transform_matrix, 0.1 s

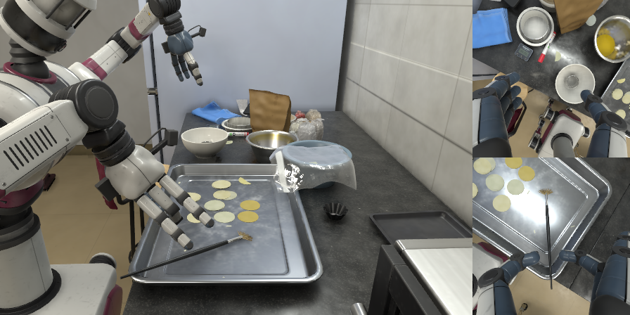R 503 -269 114, 43 15 -89, 60 -78 16, 28, tips 0 -26 129, 23 101 131, 0 19 131, -23 101 131. L 503 372 235, 29 13 -95, 40 -92 0, 99, tips 0 59 145, 23 -58 147, 0 -58 146, -23 -58 147. Camera 600 -813 460, 3 92 -40, 100 -4 0
right matrix: 0.675 0.601 0.429 0.503 0.602 -0.784 0.152 -0.269 0.427 0.156 -0.890 0.114; gripper: 0.028; thumb: 0.000 -0.026 0.129; index: 0.023 0.101 0.131; middle: 0.000 0.019 0.131; ring: -0.023 0.101 0.131
left matrix: 0.868 0.401 0.292 0.503 0.381 -0.916 0.127 0.372 0.319 0.001 -0.948 0.235; gripper: 0.099; thumb: 0.000 0.059 0.145; index: 0.023 -0.058 0.147; middle: 0.000 -0.058 0.146; ring: -0.023 -0.058 0.147

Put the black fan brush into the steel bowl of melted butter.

right matrix: 0.679 0.600 0.423 0.511 0.607 -0.783 0.136 -0.270 0.413 0.164 -0.896 0.097; gripper: 0.015; thumb: 0.000 -0.019 0.127; index: 0.023 0.100 0.131; middle: 0.000 0.010 0.127; ring: -0.023 0.100 0.131
left matrix: 0.868 0.401 0.292 0.502 0.381 -0.916 0.127 0.372 0.318 0.001 -0.948 0.235; gripper: 0.100; index: 0.023 -0.057 0.147; middle: 0.000 -0.057 0.147
